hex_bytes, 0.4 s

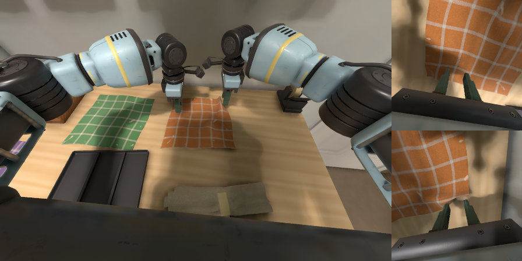R 119 386 427, 0 100 -1, 4 1 100, 32. L -68 395 395, 0 100 -1, -3 -1 -100, 32. Base. Head 5 55. Camera 429, 0 82 57, 100 0 0

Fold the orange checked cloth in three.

80A80C8FF800800800B498008038AB800800800B69800800800800800
